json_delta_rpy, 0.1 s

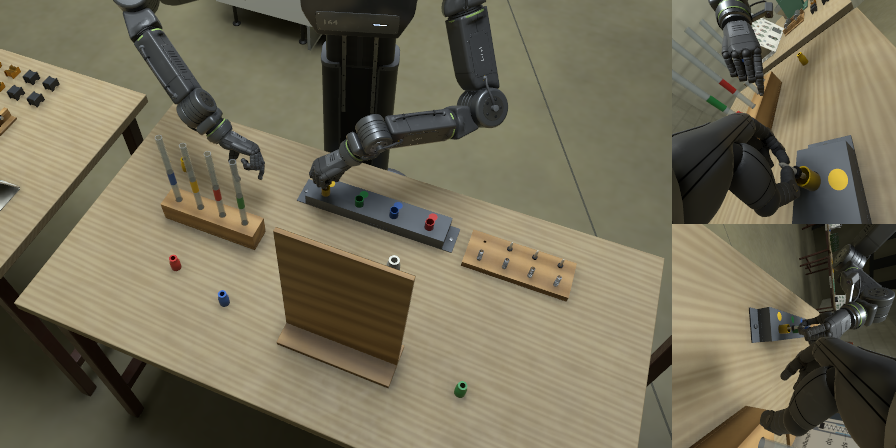R 420 -234 112, 53 12 -84, -22 98 0, 26, tips 13 13 104, 12 66 105, 6 37 62, -8 34 56, -18 33 50. L 398 -54 81, 2 -8 -100, -22 97 -8, 0, tips 15 -30 90, 16 -45 92, 5 -37 59, -8 -34 53, -18 -33 48. Base. Camera 1362 63 1287, -57 -5 -82, -9 100 0

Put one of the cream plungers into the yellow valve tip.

{"left": {"position": {"x": 0.0, "y": 0.2, "z": -4.1}}}
